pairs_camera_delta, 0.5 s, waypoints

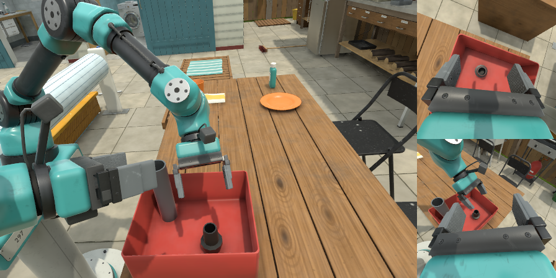R -115 46 367, 77 -15 62, 63 5 -77, 94. L -8 107 538, 18 96 -20, -98 17 -9, 94. Camera 610, -8 -83 -56

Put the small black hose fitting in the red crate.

L: position x=-1 y=-3 z=-3 rotation rx=+0.0 ry=+0.0 rz=+0.1
